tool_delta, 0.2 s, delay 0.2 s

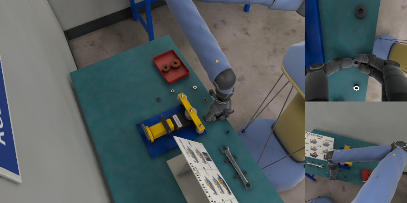R 227 1178 583, 0 100 0, 91 0 41, 11, tips 0 -20 159, 15 10 160, -15 17 161. Base. Camera 1182, -7 86 51, 100 8 0

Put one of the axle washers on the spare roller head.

R500498478500500500489t500504498i500499499m500496498 B500500500
